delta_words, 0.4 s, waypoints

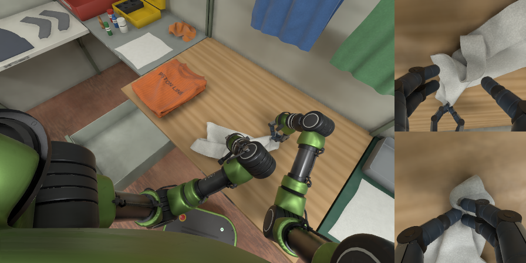R 353 707 386, -2 100 9, 54 8 -84, 0, tips 0 -6 142, 12 9 145, -12 7 145. L 160 636 272, 21 95 23, -56 -8 82, 55, tips 0 37 146, 12 -35 147, -12 -35 147. Base. Head 15 60. Camera 1557, 0 87 50, 100 0 0

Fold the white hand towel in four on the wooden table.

R right 23 up 11 near 12 tipaway 5 cw 2 tipleft 3t500515492i500486494m500486493 L right 0 open 1t500500500i500500500m500500500 E500500
